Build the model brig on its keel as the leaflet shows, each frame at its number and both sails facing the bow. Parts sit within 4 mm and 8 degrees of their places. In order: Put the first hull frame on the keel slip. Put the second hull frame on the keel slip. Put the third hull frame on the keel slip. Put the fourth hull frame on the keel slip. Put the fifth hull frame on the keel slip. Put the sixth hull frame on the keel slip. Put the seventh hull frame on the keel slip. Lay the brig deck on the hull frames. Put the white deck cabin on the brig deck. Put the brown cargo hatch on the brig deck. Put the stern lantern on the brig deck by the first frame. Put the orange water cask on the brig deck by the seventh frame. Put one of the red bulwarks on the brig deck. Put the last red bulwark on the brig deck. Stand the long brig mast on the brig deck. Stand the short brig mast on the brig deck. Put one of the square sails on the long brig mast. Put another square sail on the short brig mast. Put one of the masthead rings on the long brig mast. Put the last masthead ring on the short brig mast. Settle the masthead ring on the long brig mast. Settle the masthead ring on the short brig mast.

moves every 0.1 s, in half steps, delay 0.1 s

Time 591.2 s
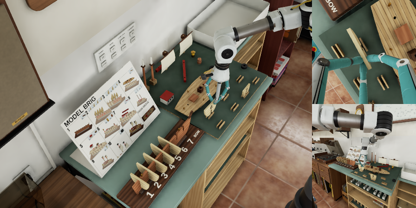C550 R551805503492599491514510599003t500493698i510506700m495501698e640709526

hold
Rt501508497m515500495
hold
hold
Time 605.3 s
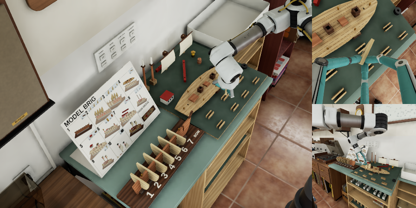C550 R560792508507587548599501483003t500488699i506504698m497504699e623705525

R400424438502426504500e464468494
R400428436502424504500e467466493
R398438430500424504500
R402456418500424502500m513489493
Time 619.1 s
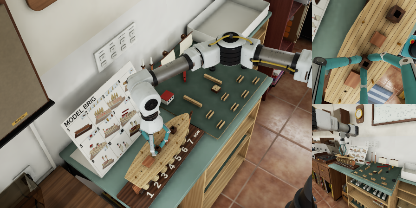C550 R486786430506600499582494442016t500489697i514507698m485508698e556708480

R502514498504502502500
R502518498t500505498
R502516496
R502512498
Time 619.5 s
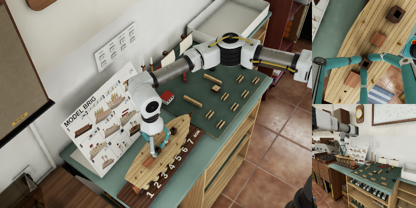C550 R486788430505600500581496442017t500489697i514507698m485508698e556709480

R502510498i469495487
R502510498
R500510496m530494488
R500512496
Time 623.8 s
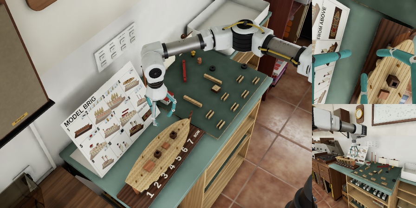C550 R489793475503600499567497426062t500462699i532519699m468519700e571710499

R523538629502532502500
R526538627502530502500
R526540627502528502500
R524542623502526502500
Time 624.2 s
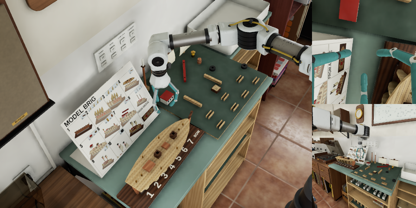C550 R492799497502600499553498415062t500462699i532519699m468519700e578713505

R522544619502524502500
R519542610504520502500
R515536592504516502500
R511526569502512502500
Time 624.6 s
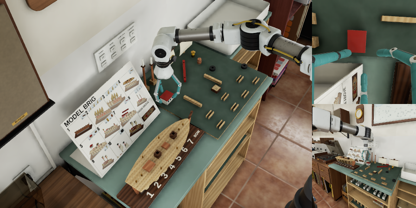C550 R495807516501600499542499409062t500462699i532519699m468519700e582716507

R506514541
hold
hold
R502496498502500500500
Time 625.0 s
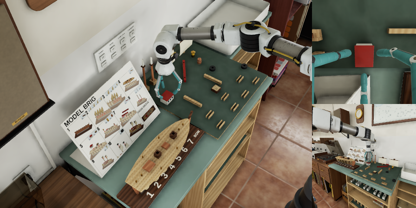C550 R496810524501600500538499407062t500462699i532519699m468519700e582718507

hold
hold
hold
R501506494
R501516494
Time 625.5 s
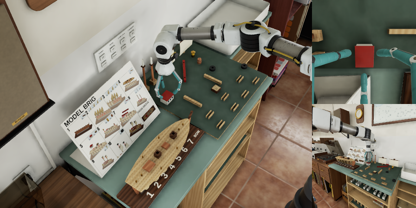C550 R496810524501600500538500407062t500462699i532519699m468519700e582718507

R501530492
R501536494500500502500
R500536496
R502528496
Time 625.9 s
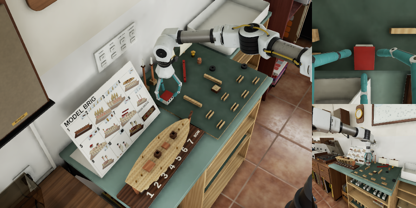C550 R496815523500600500538500407062t500462699i532519699m468519700e581720506

R502516498
hold
hold
Rt500503500i498499500m502499500
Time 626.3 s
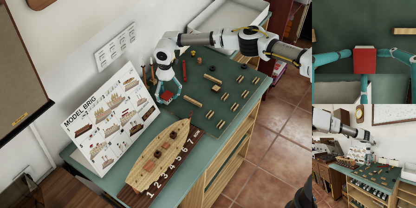C550 R496818523500600500538500407062t500463699i532519699m468519700e581722505

Rt500505500i496498500m504497500
Rt500505500m504497500
Rt500505500i496498500m504497500
R502496496t500505500i496497500m505498500
Ri496497500
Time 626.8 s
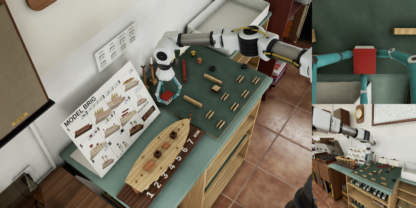C550 R496818523500600500538500407050t500469699i528516699m473515700e581722505

Rt500504499i494497499m506497499
Rt500509498i488493497m511493497
Rt500514496i482489494m517490494
R502492496t500512497i484489495m514492496
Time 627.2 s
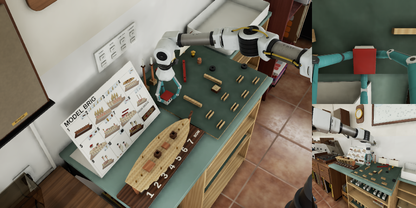C550 R496818523500600500538500407043t500472699i525516699m478513699e581722505

R502486496t500510497i488490496m509495497
R502478496t500508498i489490497m507497498
R502472498i490490497m506497498
R502468498t500509498i489489496m507497498
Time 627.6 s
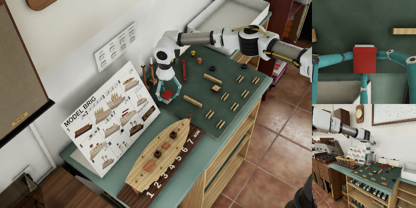C550 R496816523500600500538500407042t500472699i525516699m479512698e582721506

R500468498t500510498i488489496m508496498
R502476496i487488496
Rm508495498
Ri488488496
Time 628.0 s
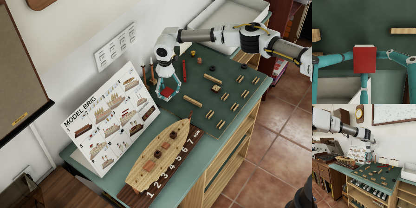C550 R496812523500600500538500407042t500472699i525515699m479512698e582719506

Ri489488496m508496498
hold
Rt500509498i489489496m506497498
R500492484500502500500
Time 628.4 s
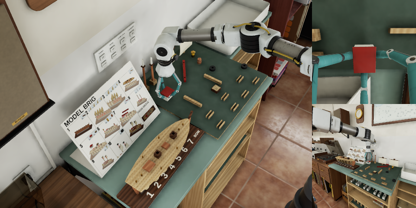C550 R496812523500600500538500407042t500472699i526515699m480512698e582719506

R496482463
R492470435500504500500t500510498i488488496m506496499
R489456406500506500500
R489446386500508498500
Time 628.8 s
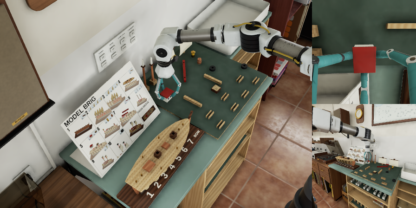C550 R495810519500600500537500407042t500472699i526515699m479512698e582718507

R488438372500510498500
R489436368500510498500t500509498i489489496m505497498e479472490
R491438366498512498500i490489496m504497499e477472488
R489442366498512498500t500508498m503498499
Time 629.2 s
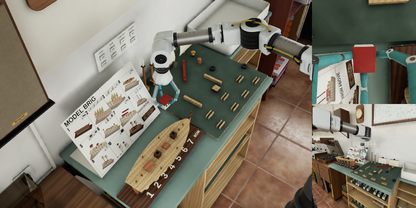C550 R493801500500600500532500405042t500472699i526514699m479512699e581714507

R487446364498514498500m503497499
R483446364498514498500t501510498i488488496m504497499
R485442364498514500500t501512497i487487495m506496498
R489442366498514500500i486487495
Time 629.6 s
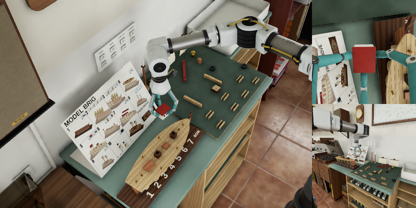C550 R491792476501600500524499403042t500471699i526514699m479512699e574709501

R493444365498514500500
R498454361498512498500
R500462359498512498500i487486495
R500472361498510498500
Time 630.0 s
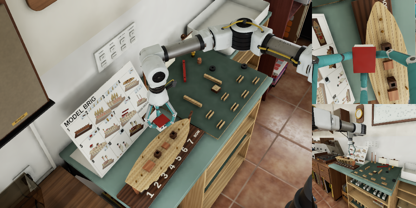C550 R489784457501600499517498402042t500472699i525514699m479512698e568707497

R497480363498510500500
R498488379500508500500
R498492401500506500500
R499496432
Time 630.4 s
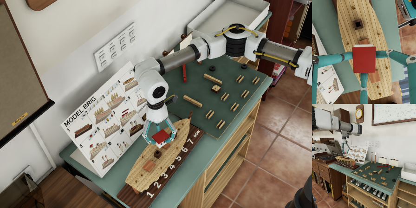C550 R489781433502600498511498401042t500472699i526514699m479512698e559706485

R500498462
hold
Rt501511497m505497499
hold
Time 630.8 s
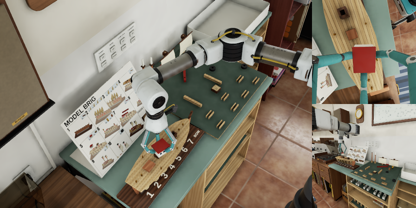C550 R489780426502600498510498401042t500472699i526514699m479512698e557706483

hold
Rt501514497i484485494m506496498 B501497504
Rt501514497i484484494 B504488517
Rt501513497i485485494 B509474535
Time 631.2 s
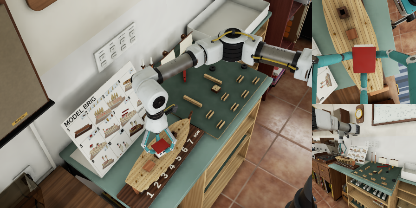C550 R488780426502600498511498401042t500472698i525514699m479512699e557706483

R502498504i486485495 B515461552
Rm505496499 B518452563
B519449567
B518452564
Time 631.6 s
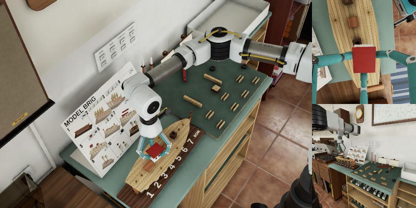C550 R483780422502600499524498403042t500472698i525514699m479512698e544707489

B516460555
B512471541
Rt501512497i487486495 B507485523
hold
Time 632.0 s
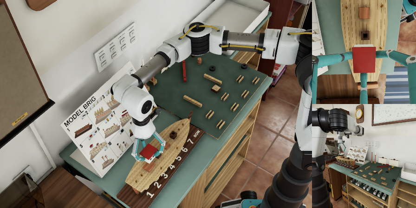C550 R477781420503600498539497408042t500472698i525514699m479512699e527706492

hold
hold
Rt501512498i486485495
hold
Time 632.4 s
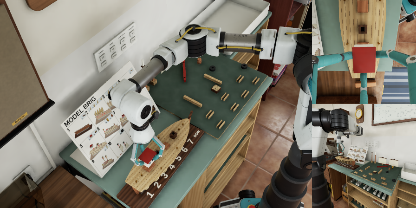C550 R477780415502600499540498408042t500472698i525514699m479511699e525706490

hold
Rt501512497i487486495
Ri488487496m504497499
Rt501511498i489488496m503498499
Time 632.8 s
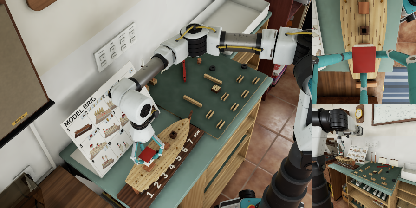C550 R477780417502600499540498408042t500471699i526514699m479511699e525706492

Rt501510498
Rt501510498
hold
hold
